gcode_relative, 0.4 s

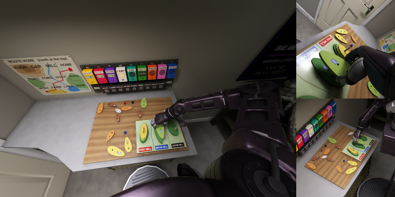R 353 -168 105, 0 0 -100, 14 99 0, 45, tips 12 9 104, 18 67 105, 3 67 105, -11 66 102, -24 63 92. Base. Head -17 50. Camera 124 -25 683, 62 -19 -77, -29 -96 0

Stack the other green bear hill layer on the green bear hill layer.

G91 G1 X0.2 Y0.5 Z-10.9 A0.0 B0.0 C0.0 S30.5
M100 (thumb) 1.5 0.1 0.0
M100 (ring) 0.7 1.1 0.4
